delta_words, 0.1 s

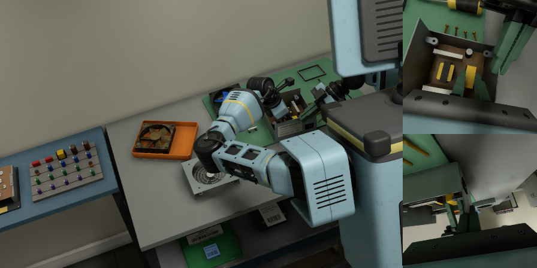R 207 1143 1150, -78 60 -19, 24 0 -97, 2. L 167 1175 1182, 49 87 12, 24 0 -97, 20. Base. Camera 1235, -9 71 69, 99 13 0

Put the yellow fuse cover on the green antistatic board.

R down 8 tipaway 0 close 2 L up 8 away 2 tipaway 0 close 10 B500500500
